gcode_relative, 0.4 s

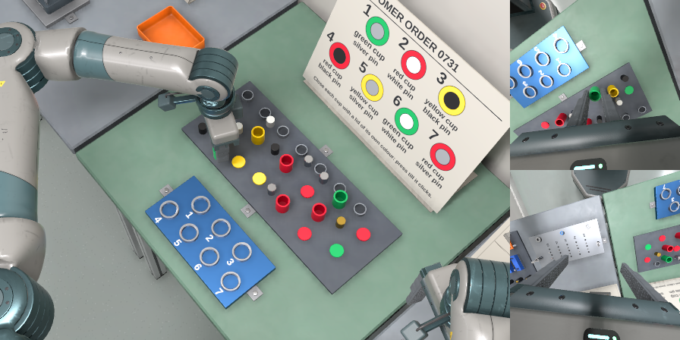R 662 38 217, 0 0 -100, 0 100 0, 128. L 459 528 73, 1 1 -100, 0 100 1, 27. Camera 323 -109 1267, 14 43 -89, 96 -30 1

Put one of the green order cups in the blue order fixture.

T1 G91 G1 X0.0 Y0.1 Z0.0
T2 G91 G1 X-42.8 Y-53.9 Z-11.3 A0.0 B0.0 C0.0 S18.9
